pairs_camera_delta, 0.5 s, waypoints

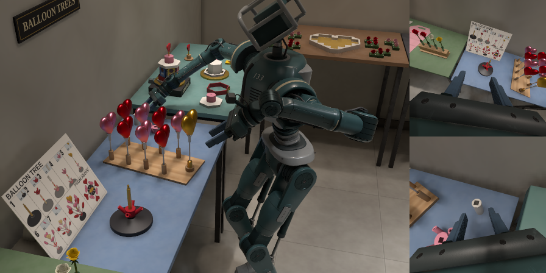R -312 -135 2467, -72 69 8, -37 -47 80, 48. L 22 4 1435, -78 47 42, 16 -50 85, 55. Base. Camera 1217, 1 -86 -51

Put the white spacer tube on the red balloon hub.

R: position x=-42 y=+41 z=+5 rotation rx=+0.2 ry=-0.4 rz=-0.2 | L: position x=+0 y=+0 z=+0 | base forward=+0 left=+0 turn_left=+0.0
